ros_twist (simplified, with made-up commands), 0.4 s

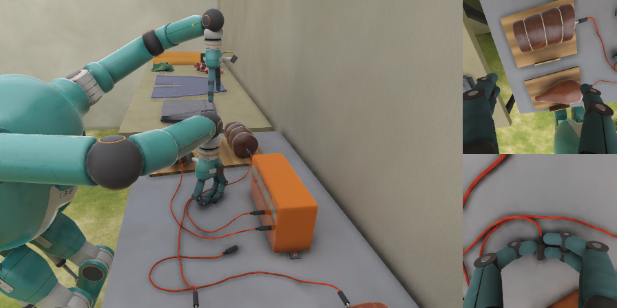R 542 -14 -1, 0 -1 -100, 55 84 0, 9, tips 0 -13 130, 12 13 130, -12 13 131. L 516 324 229, 0 0 -100, 0 -100 0, 126, tips 0 75 145, 12 -74 147, -12 -74 147. Base. Camera 635 -741 517, -4 89 -45, 100 6 3

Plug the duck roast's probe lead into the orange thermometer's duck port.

right_twist: {linear: {x: 0.000, y: 0.000, z: 0.000}, angular: {x: 0.00, y: 0.00, z: 0.00}}
right_gripper: {position: 0.006}
right_thumb: {thumb_x: 0.000, thumb_y: 0.001, thumb_z: -0.004}
right_index: {index_x: 0.000, index_y: -0.001, index_z: -0.002}
right_middle: {middle_x: 0.000, middle_y: -0.001, middle_z: -0.002}
left_twist: {linear: {x: 0.000, y: 0.000, z: 0.000}, angular: {x: 0.00, y: 0.00, z: 0.00}}
left_gripper: {position: 0.126}
left_thumb: {thumb_x: 0.000, thumb_y: 0.000, thumb_z: 0.000}
left_index: {index_x: 0.000, index_y: 0.000, index_z: 0.000}
left_middle: {middle_x: 0.000, middle_y: 0.000, middle_z: 0.000}
cmd_vel: {linear: {x: 0.000, y: 0.000}, angular: {z: 0.000}}
